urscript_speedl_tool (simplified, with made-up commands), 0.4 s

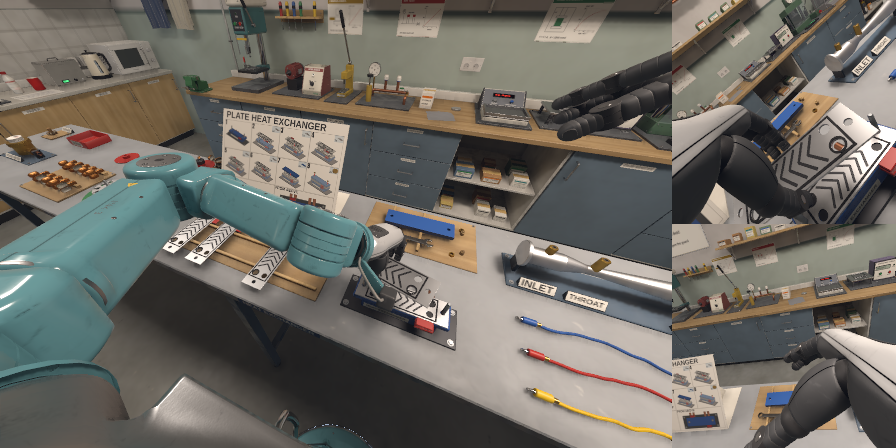R 235 78 237, -67 61 42, 59 9 81, 96, tips 15 -12 123, 21 106 124, 4 106 125. L 98 365 256, 19 98 6, -62 17 -77, 51, tips 15 -14 124, 21 -80 125, 4 -80 125. Base. Head 22 44. Camera 498, 0 69 72, 100 0 0

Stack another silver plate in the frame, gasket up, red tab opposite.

right: speedl(in_tool([0.000, 0.000, 0.000, 0.00, 0.00, 0.00]), a=5)
right: rq_move(0)
right: set_thumb([0.000, 0.000, 0.000])
right: set_index([0.000, 0.000, 0.000])
right: set_middle([0.000, 0.000, 0.000])
left: speedl(in_tool([0.077, -0.017, 0.042, -0.26, -0.24, -0.53]), a=5)
left: rq_move(159)
left: set_thumb([0.000, 0.000, 0.000])
left: set_index([0.000, 0.000, 0.000])
left: set_middle([0.000, 0.000, 0.000])
set_base([0.000, 0.000, 0.000])
set_head([0.00, 0.00])
